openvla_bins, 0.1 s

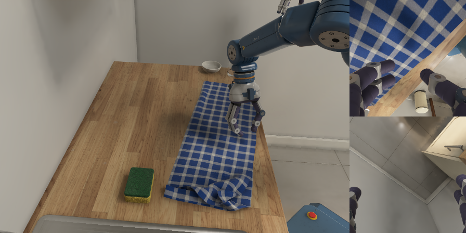R 524 -483 1367, -6 84 54, -79 30 -54, 126, tips 0 -75 146, 12 74 147, -12 74 147. L 217 38 928, 11 95 31, 95 -19 24, 34, tips 0 26 146, 12 -25 147, -12 -25 147. Camera 646, 2 -80 -60

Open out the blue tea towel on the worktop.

128 128 128 128 128 128 255 128 128 128 128 128 128 128 128 128 130 125 133 136 135 137 69 128 128 128 128 128 128 128 128 128
